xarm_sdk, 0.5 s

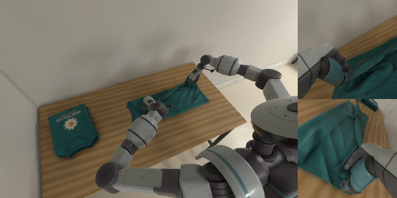R 809 -277 28, 0 -16 -99, 3 99 -16, 36, tips 22 30 153, 30 86 155, 6 86 154. L 677 225 95, 18 3 -98, -97 -15 -18, 0, tips 22 -55 152, 31 -69 156, 6 -62 154. Base. Camera 99 501 1080, 53 -26 -81, -40 -92 3
right.set_servo_cartesian([808.6, -277.0, 27.6, -170.9, 0.2, 178.1])
right.set_gripper_position(254)
right.move_thumb(21.6, 29.8, 153.2)
right.move_index(29.9, 85.8, 154.7)
right.move_middle(6.2, 85.8, 154.3)
left.set_servo_cartesian([676.8, 224.8, 95.2, -169.5, 0.1, -81.4])
left.set_gripper_position(0)
left.move_thumb(21.8, -55.2, 151.6)
left.move_index(31.3, -69.2, 155.8)
left.move_middle(5.7, -62.1, 153.7)
base.move(0.0, 0.0, 0.0)

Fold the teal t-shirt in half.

right.set_servo_cartesian([811.5, -277.0, 26.2, -170.7, 0.3, 178.2])
right.set_gripper_position(259)
right.move_thumb(21.8, 30.2, 153.3)
right.move_index(29.9, 85.7, 153.7)
right.move_middle(5.2, 86.9, 154.4)
left.set_servo_cartesian([681.7, 218.7, 78.0, -170.4, 0.1, -79.9])
left.move_thumb(22.9, -65.6, 147.2)
left.move_index(29.0, -55.4, 150.9)
left.move_middle(6.4, -58.2, 151.5)
base.move(0.0, -0.2, 0.0)
